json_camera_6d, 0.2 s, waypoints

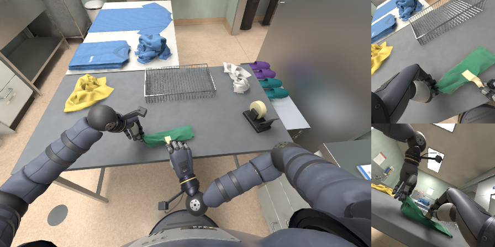R -65 88 604, -40 -40 83, -9 -88 -46, 0, tips 12 43 125, 19 49 125, 3 50 127, -12 47 122, -27 49 109. L -181 56 634, 23 72 65, 13 64 -76, 0, tips 16 -37 124, 21 -53 126, 4 -48 125, -13 -47 122, -28 -49 110. Base. Head -6 54. Camera 1438, 0 -58 -81
{"right": {"position": [-0.065, 0.088, 0.604], "rotation": [-0.913, 0.256, -0.317, -0.086, -0.882, -0.463], "gripper": 0.000, "thumb": [0.012, 0.043, 0.125], "index": [0.019, 0.049, 0.125], "middle": [0.003, 0.050, 0.127], "ring": [-0.012, 0.047, 0.122], "little": [-0.027, 0.049, 0.109]}, "left": {"position": [-0.181, 0.056, 0.634], "rotation": [0.964, -0.260, -0.058, 0.127, 0.638, -0.760], "gripper": 0.000, "thumb": [0.016, -0.037, 0.124], "index": [0.021, -0.053, 0.126], "middle": [0.004, -0.048, 0.125], "ring": [-0.013, -0.047, 0.122], "little": [-0.028, -0.049, 0.110]}, "base": [0.000, 0.000, 0.000], "head": [-0.102, 0.948]}

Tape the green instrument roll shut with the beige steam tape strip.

{"right": {"position": [-0.065, 0.088, 0.603], "rotation": [-0.913, 0.256, -0.318, -0.086, -0.882, -0.463], "gripper": 0.000, "thumb": [0.017, 0.067, 0.116], "index": [0.019, 0.036, 0.120], "middle": [0.004, 0.041, 0.122], "ring": [-0.012, 0.047, 0.122], "little": [-0.027, 0.050, 0.109]}, "left": {"position": [-0.179, 0.054, 0.633], "rotation": [0.959, -0.276, -0.058, 0.132, 0.623, -0.771], "gripper": 0.001, "thumb": [0.018, -0.064, 0.112], "index": [0.020, -0.036, 0.119], "middle": [0.005, -0.042, 0.122], "ring": [-0.013, -0.047, 0.122], "little": [-0.028, -0.049, 0.110]}, "base": [0.000, 0.000, 0.000], "head": [-0.105, 0.947]}
